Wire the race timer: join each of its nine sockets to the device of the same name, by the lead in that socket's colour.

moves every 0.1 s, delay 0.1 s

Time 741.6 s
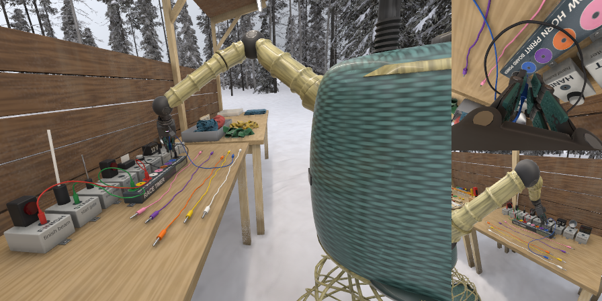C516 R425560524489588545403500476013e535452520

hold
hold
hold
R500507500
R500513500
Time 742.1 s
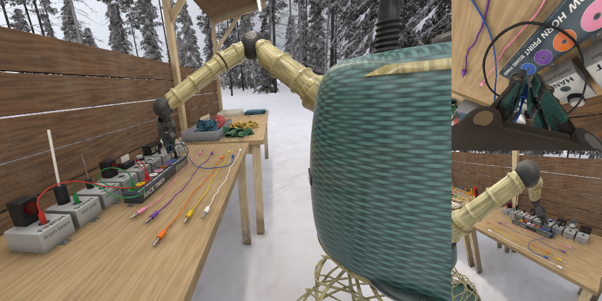C516 R425561524489588545403500475013e535453521

R499514500
R499510500
R500508500
R501507500
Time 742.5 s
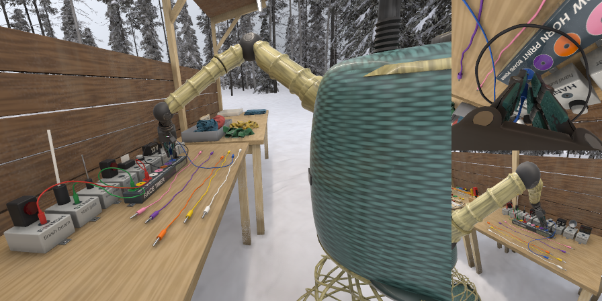C516 R424566524489588545403500476013e532454521

R500504500
Re500503502
hold
hold
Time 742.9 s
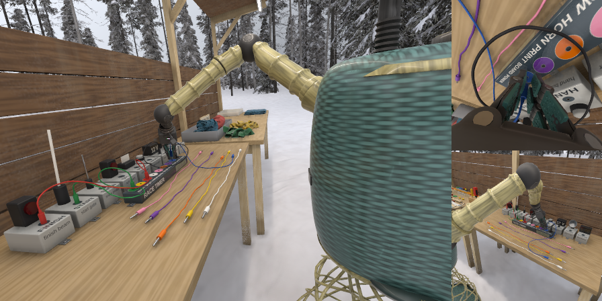C516 R425568524489588545403500475013e532456521

R500504499494500499500
R500508499488500497500
R500510500485500496500
R500509499484500496500
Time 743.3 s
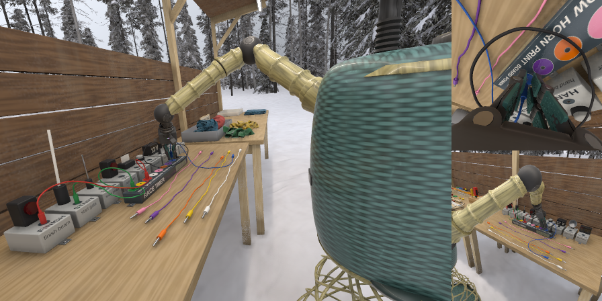C516 R425570524491592538403500476013e533459524

R500511499483500497500e508526524
R500513500484500497500e506527522
R500515500490500498500e501520514
R500516498496500499500
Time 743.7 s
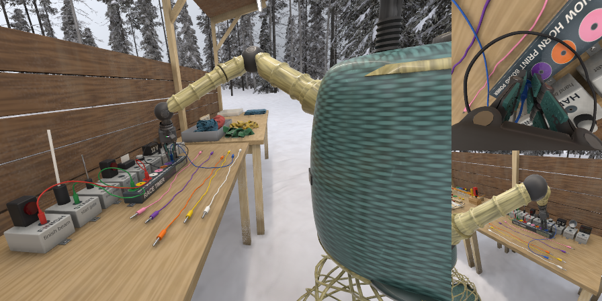C516 R424572525495598517403500476013e535467533

R500517498
hold
hold
R501507499
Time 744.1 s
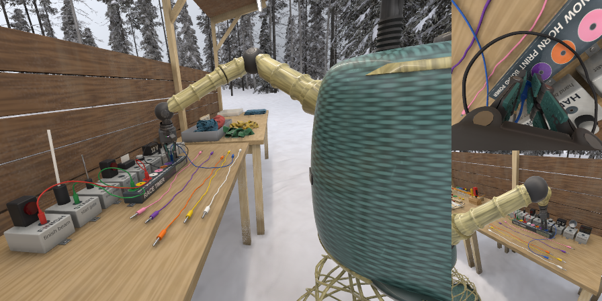C516 R424572525495598517403499477013e535468533

R501498499
R500497499
R500497498
hold
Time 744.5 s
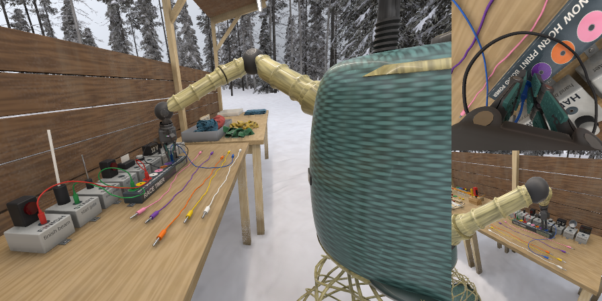C516 R424572525496599514403500476013e536468533

R500497498
R500497498500500500515
hold
hold
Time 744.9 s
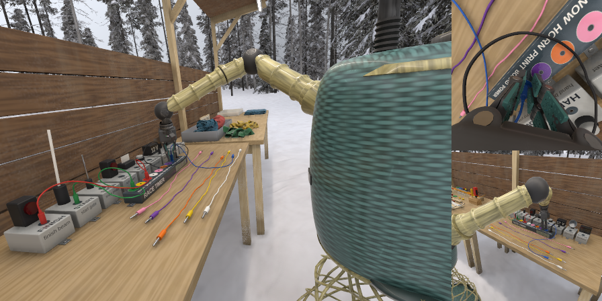C516 R424572525496599514403500476021e536468533

hold
hold
hold
hold
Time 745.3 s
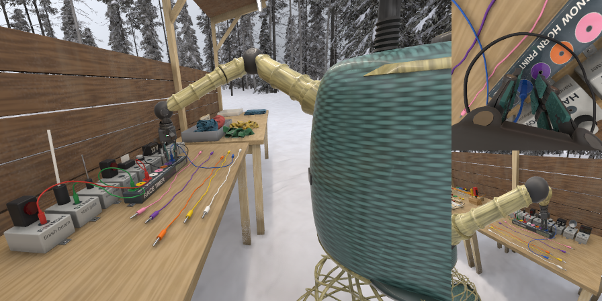C516 R424571524496599514403500476028e536468533

R501488496500500500503
R502478492500499500500e506492498
R504473490503495499500e507489496
R505475491506491499500
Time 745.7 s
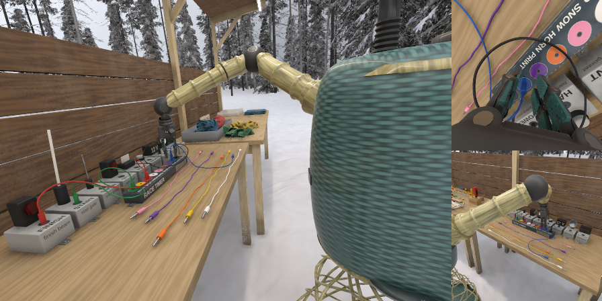C516 R425565522496599514403500475031e537466533

R504477492508488499500
R505479493509486498500
R507480494511485497500
R509481495511485496500e506484492
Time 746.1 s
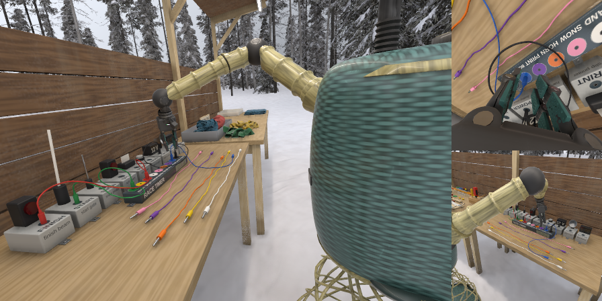C516 R427555519494596526410506457031e540459529

R511481496510485496500e508486494
R513482498510485496500e510485493
R517484499511486495500e512485493
R520486500511486494500e513486495
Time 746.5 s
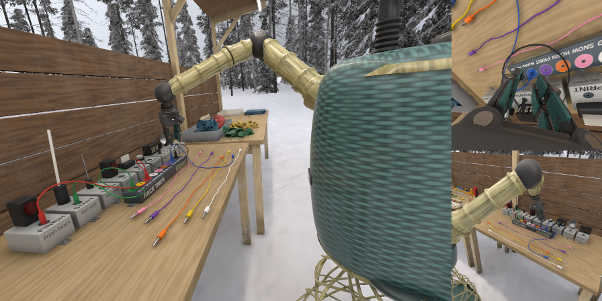C516 R433547518492592539423519439031e544452526

R522490503510486493500e514487497
R523493506510487492500e515489498
R525496508510487492500
R525499508510487491500
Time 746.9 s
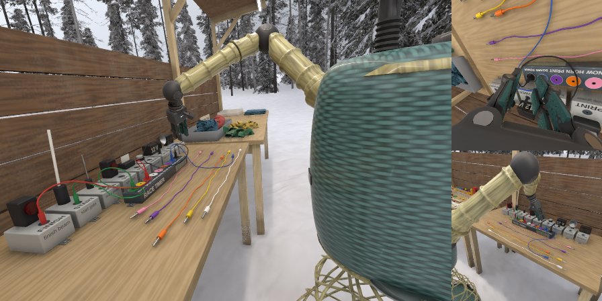C516 R443544520491585552440537429031e551446525

R524500509510487491500
R523502509510488490500e512494500
R524503510509488489500
R523503511509488489500
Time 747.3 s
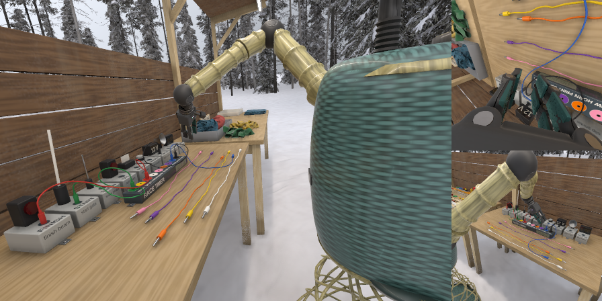C516 R453544525491577563461555426031e557443525

R523503510509489489500
R523503509508489488500
R523503510508489487500e509496499
R523502511508490487500e508496499
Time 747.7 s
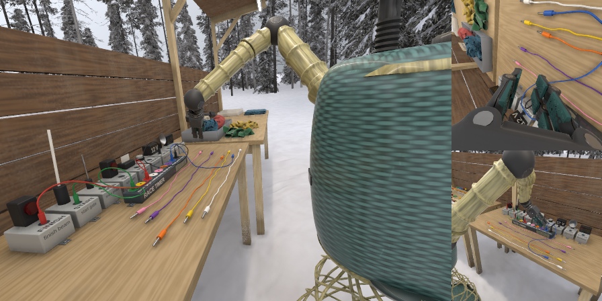C516 R463545529491570571486569430031e562440524

R522502510507490486500e508495498
R522502509507490485500
R522501509506491486500
R521501510506491486500
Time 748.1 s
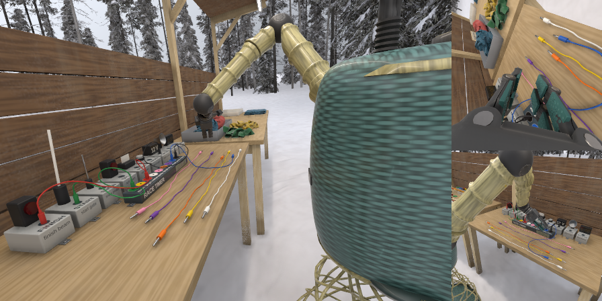C516 R473547534494563577512577438031e566438523

R521502510505491485500
R520501509505491484500e507495497
R520501509504491484500
R520501509504492484500
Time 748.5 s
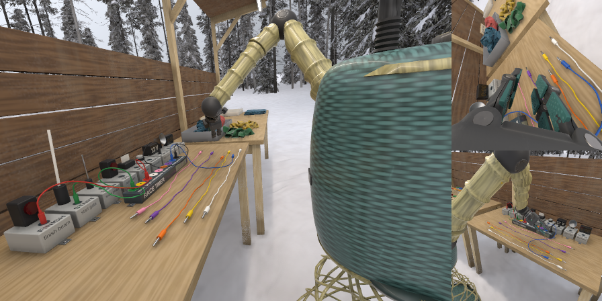C516 R482547539496558581538576448031e570435522

R520502509504492484500
R519502508503492484500e505494495
R518503508502492484500e504496496
R518505509502492483500e501496495
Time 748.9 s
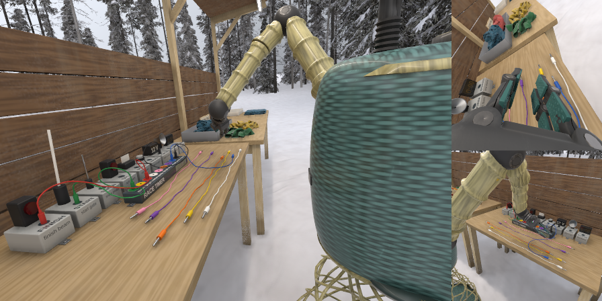C516 R491548543499554584562566458031e573432519

R516506508502492483500e498496494
R515507507502493483500e495497494
R515510507502493483500e492498495
R512513507501493483500e489499496
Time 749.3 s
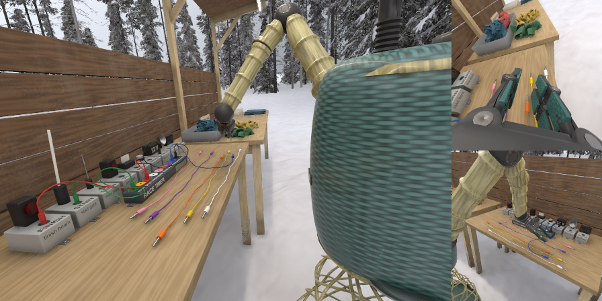C516 R498552547502551586582549469031e573430517

R509515506500493483500e485501496
R507517505500493483500e481502496
R505518503500492483500e478505497
R503519502500492483500e474506497
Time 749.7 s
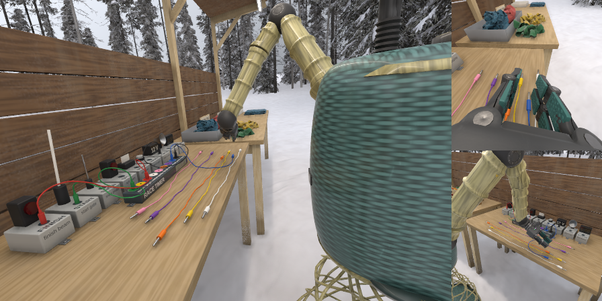C516 R502559550505549587594526479031e566431515

R500521502500493483500e470508496
R497522501500494484500e469510496
R497521500500496490500e475511500
R498518499499498496500e482511503
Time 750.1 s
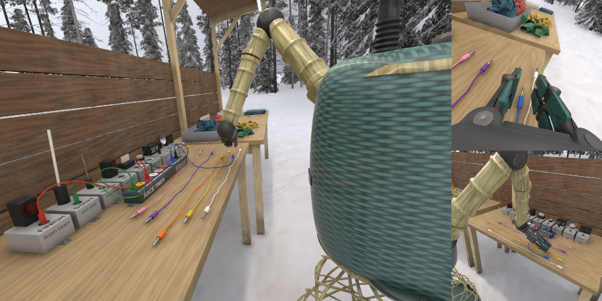C516 R502568551508547588599502489031e553434514

R500511499499499499500e491507503
Re498502501
R500499499
hold
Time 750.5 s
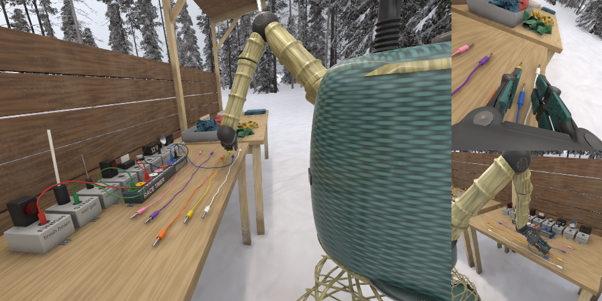C516 R502572551508547588600500491031e548437514

hold
hold
R502508502500501500490
R503517503e489513508
R501520503500501500500e487516509
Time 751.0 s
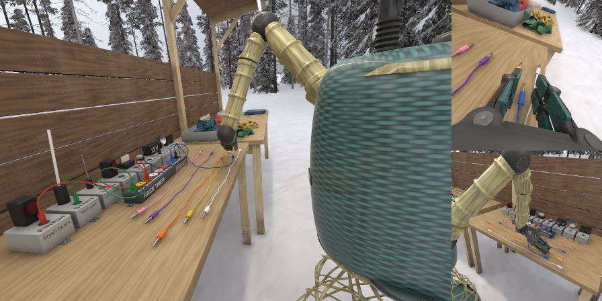C516 R502573551509547588600500490030e548438515

R500518501e487514507
R500513499e490511505
R500510499e493509503
Re496505501
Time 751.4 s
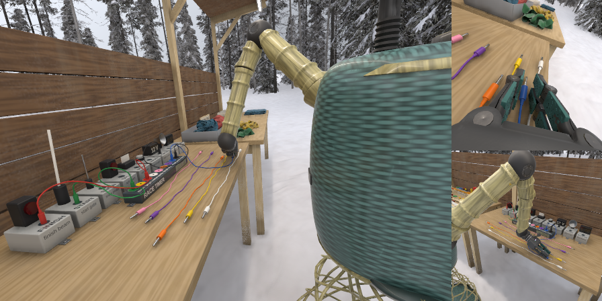C516 R502582552509547588599500489021e542444518

hold
R500502500500500500500
hold
R501502500500500500490
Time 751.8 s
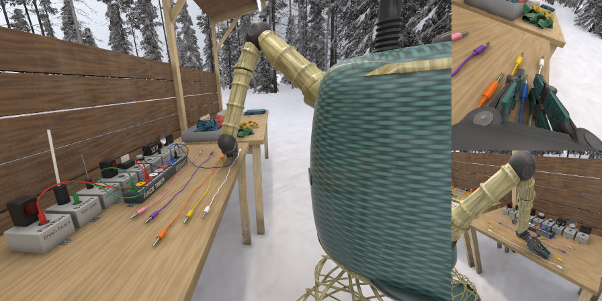C516 R502582552510547588599500489021e541445518

R501502500499500500490
R500502500499500500491
R500502500500500500493
R500502500500500500493
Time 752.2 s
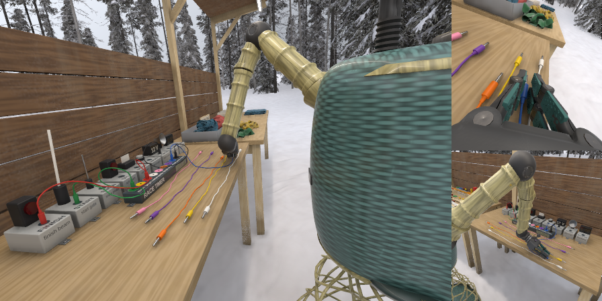C516 R502582552510547588599500489013e541445518

R500502500499500500494
hold
hold
hold
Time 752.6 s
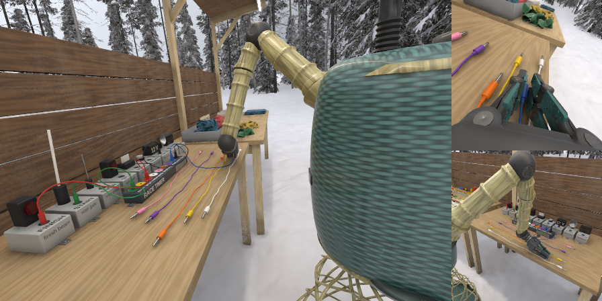C516 R502582552510547588599500489012e541445518

hold
R497490502498500500500e512493500
R493478504496500500500e525483497
R492466505493501501500e537476496
R490459506491502502500e546475497
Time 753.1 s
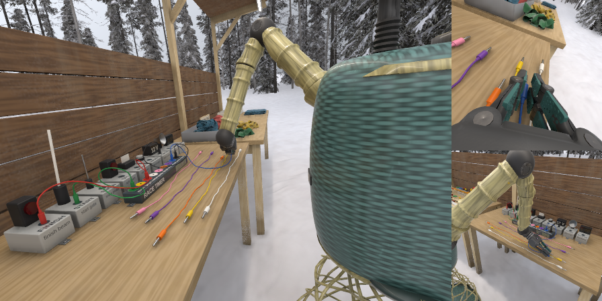C516 R500576553510551586599499489012e546441517

R488454508489504503500e551477498
R487451510488505503500e550481498
R484449511488506504500e544487500
R482450512488508504500e535494502
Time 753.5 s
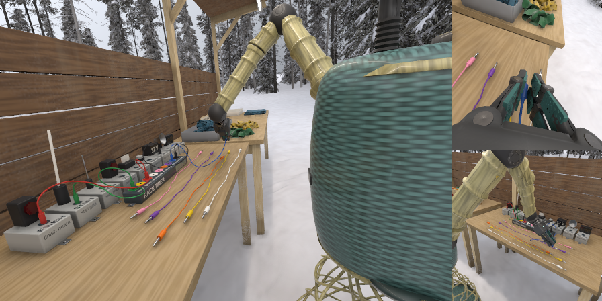C516 R495556557512565575598501483012e568431517

R478454515488509505500e523500505
R473458517489510505500e510505508
R466464521489511506500e496510511
R461472523489512507500e485514513
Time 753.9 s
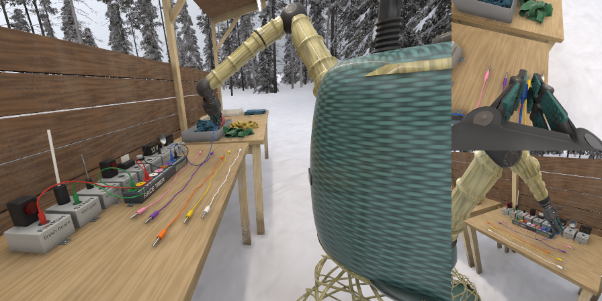C516 R484536564517579559595503468012e579431519

R459481526490512508500e477517514
R458488527491512509500e473520514
R458493526491513510500e471523514
R460497525491513510500e471524514
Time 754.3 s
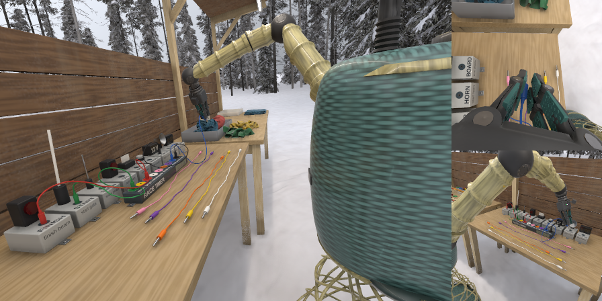C516 R466528575517590541586507449012e569438525

R462498525492512511500e473524513
R464498525492512512500e475524512
R466498524492513512500e477525511
R467499522492512512500e478525511
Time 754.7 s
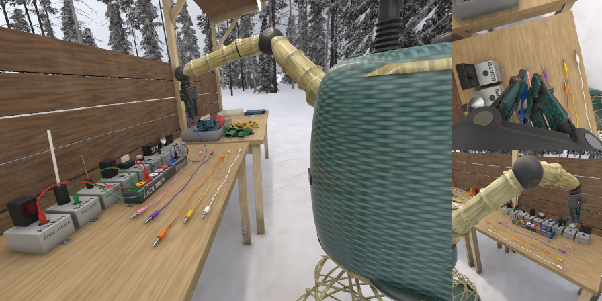C516 R449526586509597525573511432012e557449530

R468500522492512513500
R470500522492512513500
R470500521492511513500
R471502521492510513500
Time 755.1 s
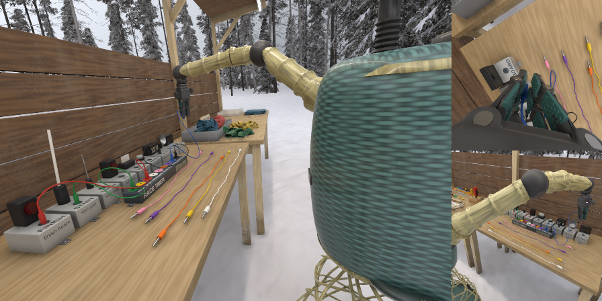C516 R435526596494599511557512419012e547460534

R472507521491510514500
R473512520491510514500
R476519519490510514500
R481526516490509514500
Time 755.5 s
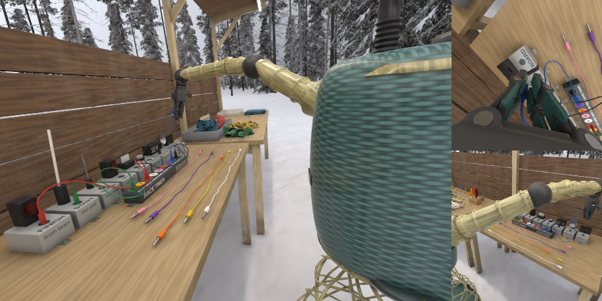C516 R423529605475597498542509410012e538473537

R487533514489509514500
R492538510489508513500
R496540505493505508500
R498538501497502504500
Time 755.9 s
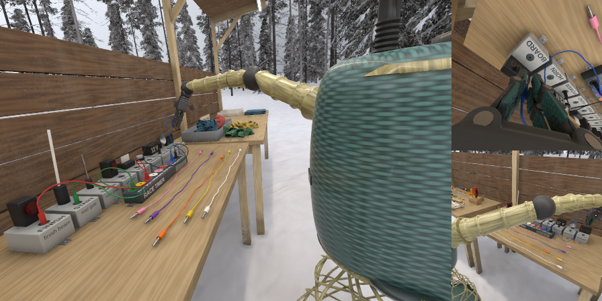C516 R418544611457589487530501404012e537487544

R498531498
R500522498e503512506
R501511497
hold
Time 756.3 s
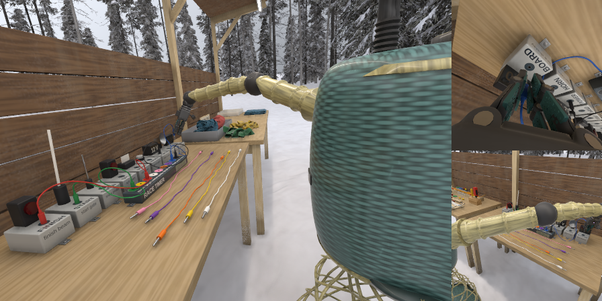C516 R417556611455588486529500404012e539493547

hold
hold
R502508501
R503514500
